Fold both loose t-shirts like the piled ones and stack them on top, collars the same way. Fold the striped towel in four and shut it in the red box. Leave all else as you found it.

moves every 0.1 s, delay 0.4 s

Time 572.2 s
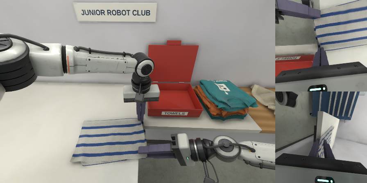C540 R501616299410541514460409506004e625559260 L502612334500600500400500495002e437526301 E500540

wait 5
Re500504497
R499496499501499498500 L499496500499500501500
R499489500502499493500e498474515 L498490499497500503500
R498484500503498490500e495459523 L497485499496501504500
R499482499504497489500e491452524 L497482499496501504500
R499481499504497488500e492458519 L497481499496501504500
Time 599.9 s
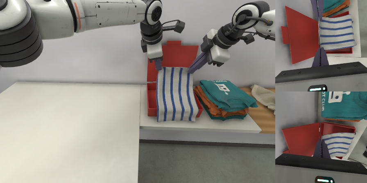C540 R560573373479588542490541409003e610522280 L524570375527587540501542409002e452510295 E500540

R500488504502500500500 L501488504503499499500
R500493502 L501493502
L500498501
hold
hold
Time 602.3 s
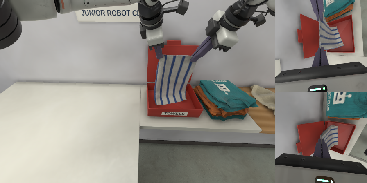C540 R560559374479587545490543410003e609518279 L523556375529583548503549413002e449504293 E500540

hold
hold
hold
hold
hold
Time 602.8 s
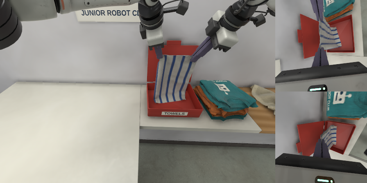C540 R560559374479587545490543410003e609518279 L524556375529583548503549413002e449504293 E500540

hold
hold
hold
hold
hold
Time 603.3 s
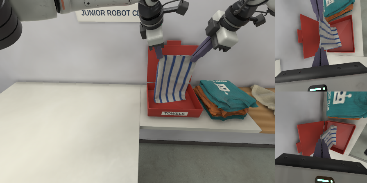C540 R560559374479587545490543410003e609518279 L524556375529583548503549413002e449504293 E500540

hold
R501492498 L501492498501500499500e501493497
R501484496 L501484496
R501480495 L501480495501500500500
R501482495 L501482495
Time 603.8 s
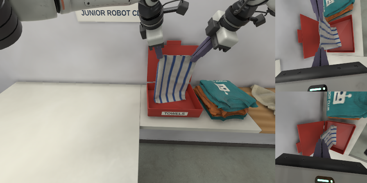C540 R560559374479587545490543410003e609518279 L524556375529583548503549413002e449504293 E500540

R501488492499500499500 L501487492499500501500
R500493489 L500492488498500501500
R499495487499500500500 L500495487497500501500
R500495487498500501500 L499495487496500501500
R500495487498500500500 L499495487496500501500
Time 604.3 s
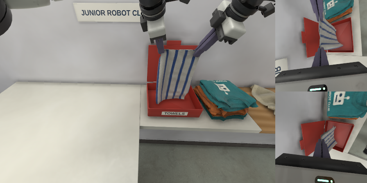C540 R560551371479587545490543410003e609514278 L524548373529583548503550413002e449499290 E500540

R499496487498500500500 L499496487496500501500
R499498486498500500500 L499499486496501501500e499494496
R499500484498499500500 L500500485497501501500
R499501484 L500501484497500501500
R499501484498500500500 L499501483
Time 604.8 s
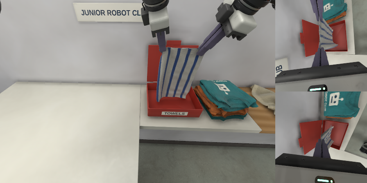C540 R560548365479588542490541409003e611513276 L524545366528586544502545411002e448497289 E500540

R500501484 L499501484497500500500
R499501484498500500500 L499501485497500501500
R500501484498499500500e506498492 L500502484497500501500
R500501485498499500500e505498492 L500501485497500501500
R499500491 L499500490
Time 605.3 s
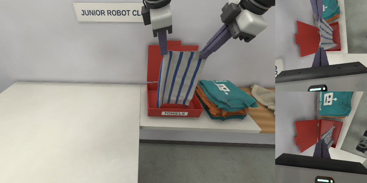C540 R559548357479589540491538408003e614513272 L523545358526588539501540408002e446494287 E500540

R500501497499500500500
hold
hold
hold
hold
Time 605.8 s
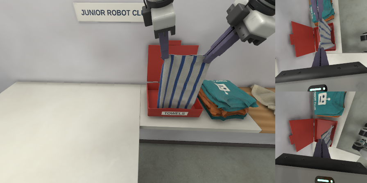C540 R559548349478590537491536407003e617513268 L523545350525590534500535407002e444492285 E500540

hold
hold
hold
hold
hold
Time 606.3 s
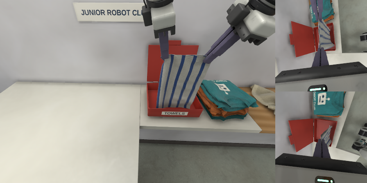C540 R559548349478591536491535407003e617513268 L523545350525590534500535406002e444492285 E500540

hold
hold
hold
hold
R499488500499500500500 L500489499499501500500
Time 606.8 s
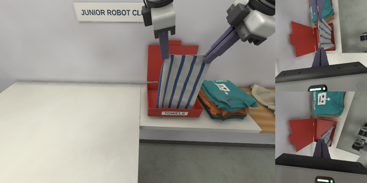C540 R559548349478591536491535407003e617513268 L523545350525590534500535406002e444492285 E500540

R499477499 L500477499498501500500
R499472498498500500500 L499472498498500500500e511494495
R500474497498500500500 L500475496498500500500e511494494
R500484490498500500500 L500484491498500500500e504494495
R500495483498500500500 L500494483498500501500
